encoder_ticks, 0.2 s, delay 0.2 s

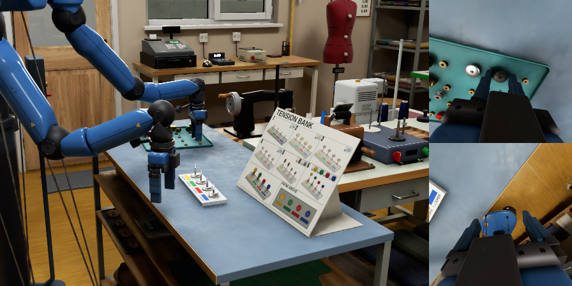R joints -9 23 91 0 -114 9, 556 -139 102, 0 0 -100, 0 -100 0, 94. L joints 56 35 56 0 -92 -20, 391 680 23, 0 0 -100, 59 -81 0, 40. Torso joints 745. Base. Camera 1058 -1392 652, -26 92 -29, 96 27 1
1944,2311,3082,2048,751,2152,94,2689,2450,2689,2050,1006,1819,40,745,0,0,2048

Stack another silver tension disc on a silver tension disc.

1944,2311,3082,2048,751,2152,94,2689,2452,2685,2050,1009,1819,23,745,0,0,2048
